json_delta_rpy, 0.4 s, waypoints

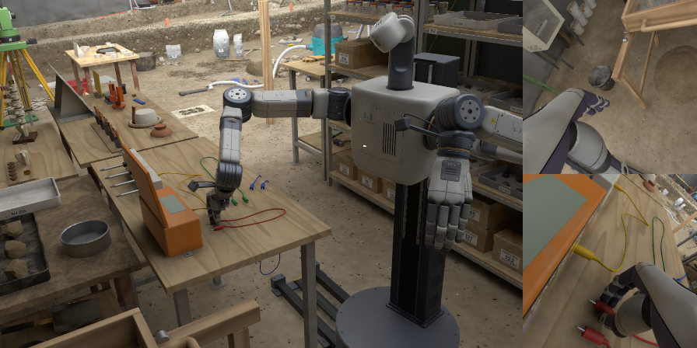R 547 -312 815, 7 -2 -100, -30 -95 0, 12, tips 15 32 125, 24 59 126, 6 59 125, -10 41 66, -22 39 59. L 481 414 1073, -8 -14 -99, -83 -53 14, 96, tips 15 12 123, 21 -106 124, 4 -106 125, -13 -107 122, -28 -104 102. Base. Camera 1257 889 1600, -55 -73 -42, -78 63 -7

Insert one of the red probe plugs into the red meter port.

{"right": {"position": {"x": 0.4, "y": 0.7, "z": -2.7}, "rotation": {"roll": 0.2, "pitch": 0.0, "yaw": 0.0}, "grip": 0.00, "thumb": {"thumb_x": 3.2, "thumb_y": 30.3, "thumb_z": -13.7}, "index": {"index_x": -3.1, "index_y": -15.8, "index_z": -6.2}, "middle": {"middle_x": -1.0, "middle_y": -12.8, "middle_z": -7.3}, "ring": {"ring_x": 0.0, "ring_y": 0.0, "ring_z": -3.0}, "little": {"little_x": 1.0, "little_y": 0.0, "little_z": -3.0}}, "left": {"position": {"x": 0.8, "y": -0.1, "z": -0.3}}}
